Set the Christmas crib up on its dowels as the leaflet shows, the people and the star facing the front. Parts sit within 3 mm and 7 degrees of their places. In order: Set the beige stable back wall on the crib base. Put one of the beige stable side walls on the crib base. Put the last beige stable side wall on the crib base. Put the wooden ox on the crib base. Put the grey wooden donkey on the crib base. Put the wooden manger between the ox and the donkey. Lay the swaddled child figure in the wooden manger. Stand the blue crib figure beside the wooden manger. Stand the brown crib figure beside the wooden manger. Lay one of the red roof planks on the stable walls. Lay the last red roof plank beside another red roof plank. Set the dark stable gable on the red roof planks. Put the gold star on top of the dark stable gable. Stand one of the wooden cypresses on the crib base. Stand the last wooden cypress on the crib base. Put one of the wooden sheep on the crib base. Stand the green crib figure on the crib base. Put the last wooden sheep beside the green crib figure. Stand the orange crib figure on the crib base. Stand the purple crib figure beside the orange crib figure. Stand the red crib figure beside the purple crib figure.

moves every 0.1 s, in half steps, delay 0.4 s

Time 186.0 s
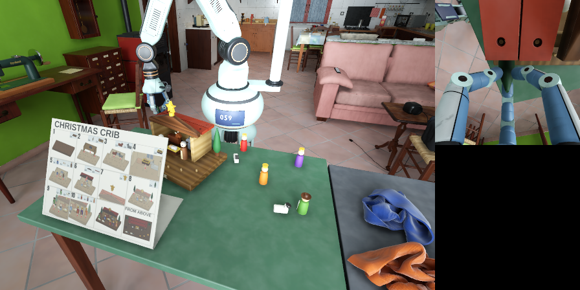C533 R431604482505600494410502456014t500484646i513507646m488507646e471468499

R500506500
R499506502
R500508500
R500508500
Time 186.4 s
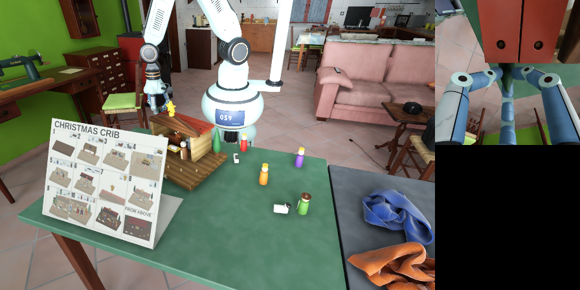C533 R432605482500600497410498456014t500484646i513507646m488507646e473467498

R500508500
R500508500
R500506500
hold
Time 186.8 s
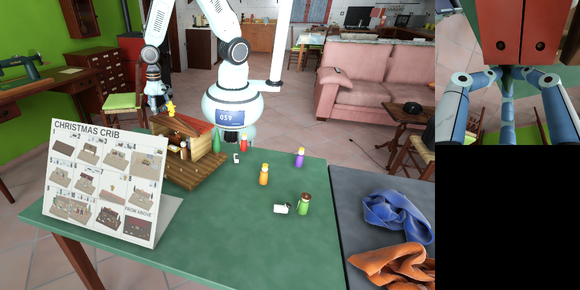C533 R431606482499600498410498456014t500484646i513507646m488507646e472468497

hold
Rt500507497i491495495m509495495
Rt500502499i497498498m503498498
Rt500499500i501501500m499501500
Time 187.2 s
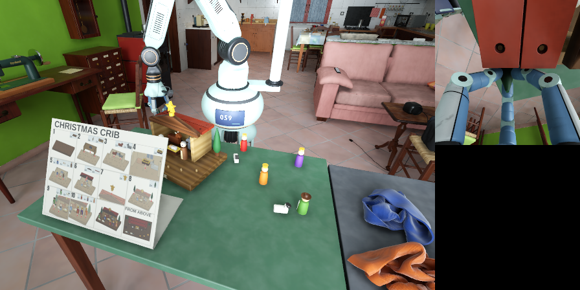C533 R431608482499600498410498456014t500484646i513507646m488507646e471469497

Rt500497500i503502500m497502500
Rt500495500i504502500m496502500
Rt500492500i508504500m492505500
Rt500495501i506504501m493504501
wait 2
Ri501500500
hold
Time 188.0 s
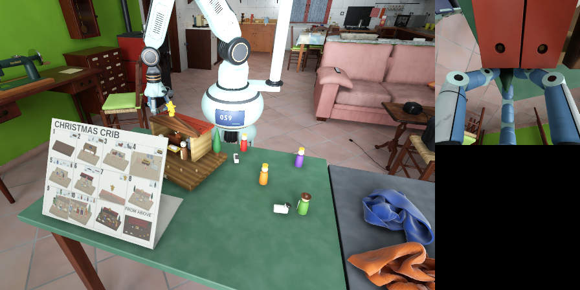C533 R431608482499600497410498456025t500478646i518510646m483510646e471469497

hold
R499478502t500495500i504502500m496502500
R499452502
R500428500500498500500
R504414495500494500500
R520412485501488498500
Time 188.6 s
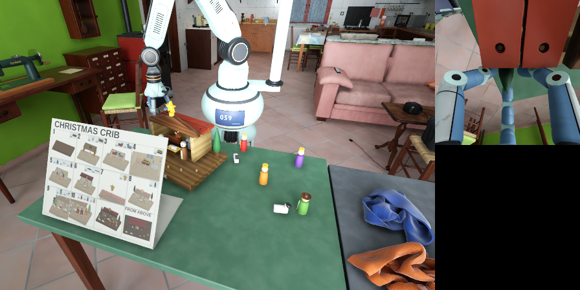C533 R431608482499600497410498456034t500475647i521512647m479513647e471469497

R541422468503484500500
R566440450503480500500
R585458435503474500500
R597478427503470500500
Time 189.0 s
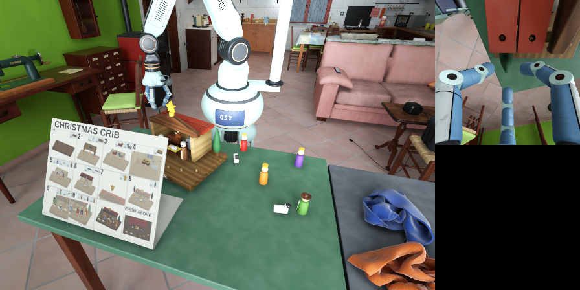C533 R432594482499600497411498454042t500470647i525514647m475514647e482462502

R603494423503468497500
R602508420503468497500
R602516420503466497500
R601522419503464497500
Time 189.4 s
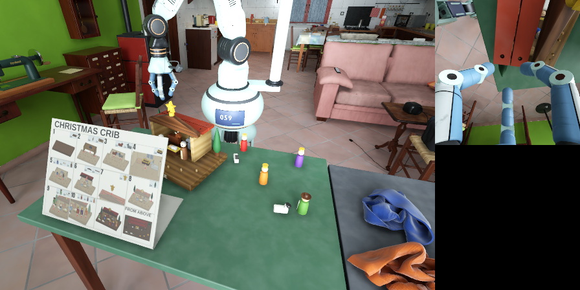C533 R445580472499600499419498441043t500470647i525514647m475515647e498456505

R602526418503462497500
R599532418501464496500
R596534415501466496500
R593538413501466496500
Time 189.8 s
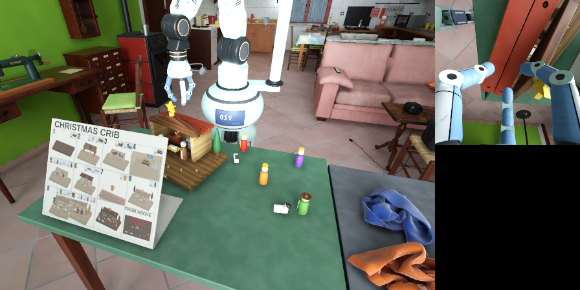C533 R467581456499600502436501423043t500470647i525514647m475515647e505456502

R591540409501466496500
R585544404501470496500
R576544399501474496500
R574544398501476496500
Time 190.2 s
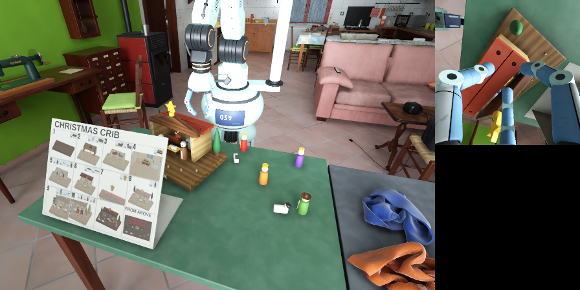C533 R490587436499600505461504408043t500470647i525514647m475515647e508461486

R576542399500480497500
R579538402500488497500
R583536403
R588540404
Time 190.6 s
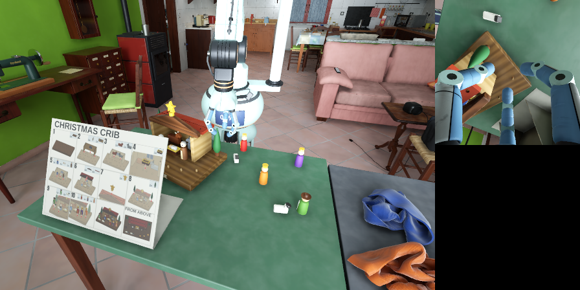C533 R506595418500600506480506402043t500470647i525514647m475515647e512468472

R586542405
R585546409
R580552416
R568560429
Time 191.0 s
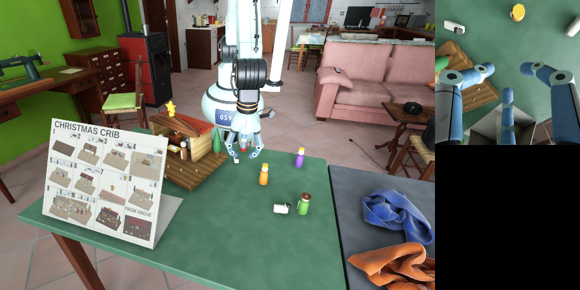C533 R523602397501600508490508401043t500470647i525514647m475515647e519482456

R556566443
R533566465
R515558484
R504534495
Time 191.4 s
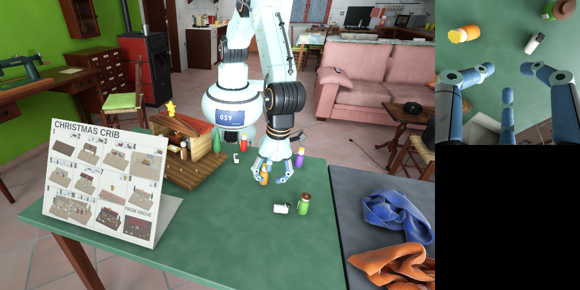C533 R544613376501600508490508401043t500470647i525514647m475515647e530506441

hold
hold
hold
hold
